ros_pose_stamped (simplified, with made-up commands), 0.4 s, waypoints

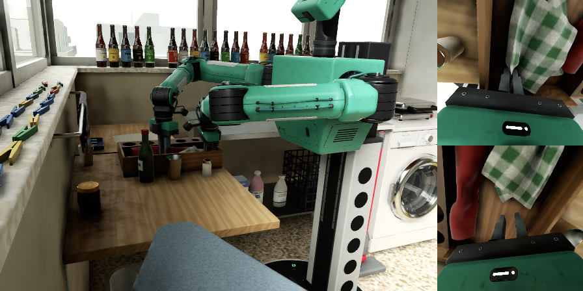R 525 -277 61, -1 0 -100, -45 89 0, 20. L 365 -240 31, -1 -14 -99, -5 -99 14, 4. Camera 828 925 450, -38 -88 -28, -92 39 3
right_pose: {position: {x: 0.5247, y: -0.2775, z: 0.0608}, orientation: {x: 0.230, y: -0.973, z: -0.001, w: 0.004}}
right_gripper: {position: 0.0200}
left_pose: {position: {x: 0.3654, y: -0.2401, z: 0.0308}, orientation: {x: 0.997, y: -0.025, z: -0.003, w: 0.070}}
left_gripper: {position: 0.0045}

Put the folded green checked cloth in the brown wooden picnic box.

right_pose: {position: {x: 0.5196, y: -0.2915, z: 0.0612}, orientation: {x: 0.438, y: -0.899, z: -0.009, w: 0.011}}
right_gripper: {position: 0.0230}
left_pose: {position: {x: 0.3650, y: -0.2404, z: 0.0296}, orientation: {x: 0.997, y: -0.025, z: -0.003, w: 0.070}}
left_gripper: {position: 0.0041}
